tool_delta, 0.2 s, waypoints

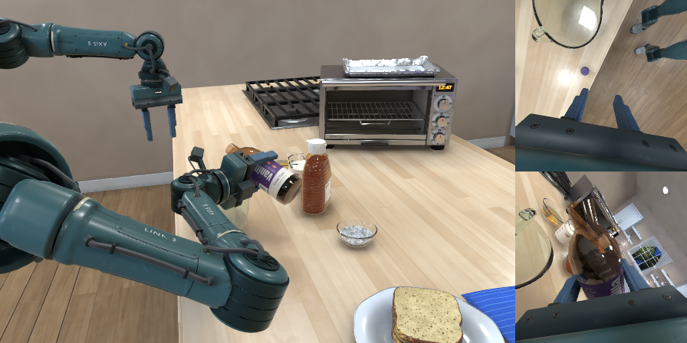R 4 365 874, 70 7 71, 31 -93 -21, 66. L -247 320 1019, -1 100 0, -91 -1 -40, 46. Camera 527, -2 39 92, 100 4 0

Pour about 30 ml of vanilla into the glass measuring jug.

R498501500499501493490 L500500500500500500501
